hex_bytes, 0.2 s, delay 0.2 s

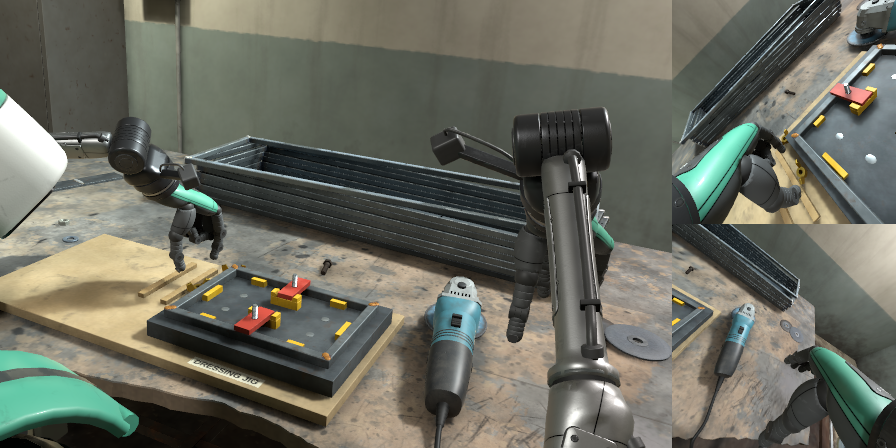R 226 297 582, -1 100 1, 56 0 83, 96, tips 15 -12 123, 21 106 124, 4 106 125, -13 107 122, -28 104 102. L -192 420 928, 1 100 -1, -62 -1 -79, 34, tips 15 -13 124, 15 -80 125, 6 -44 75, -10 -40 66, -21 -39 60. Base. Camera 500, 2 35 94, 100 -7 0

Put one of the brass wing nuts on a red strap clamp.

8008008008008008000008008008008008008008008008008008008008008008007F580B81B80A7ED613C167FB7E780180082F801800800800800800800800800800800800800
